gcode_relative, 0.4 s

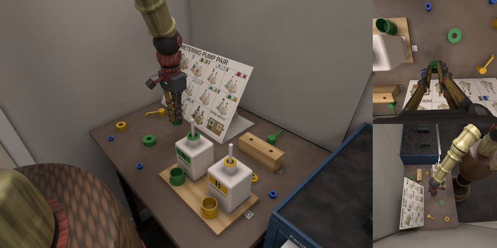R 481 427 117, 1 1 -100, -16 99 1, 16. Base. Camera 193 -232 610, 36 72 -59, 87 -49 -8

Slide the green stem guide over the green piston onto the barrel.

G91 G1 X-3.6 Y-59.8 Z72.9 A0.0 B0.0 C0.0 S10.0
